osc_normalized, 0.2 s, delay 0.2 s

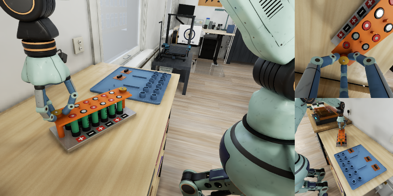R 499 252 98, 0 0 -100, -99 14 0, 25, tips 0 -21 147, 17 10 147, -18 11 147. Base. Camera 168 508 353, 28 -83 -49, -93 -35 6

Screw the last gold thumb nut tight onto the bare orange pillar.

[0.000, 0.000, 0.000, 0.000, 0.000, -0.264, 0.89, 0.000, 0.027, -0.012, -0.023, -0.010, -0.006, 0.025, -0.015, -0.009, 0.000, 0.000, 0.000]
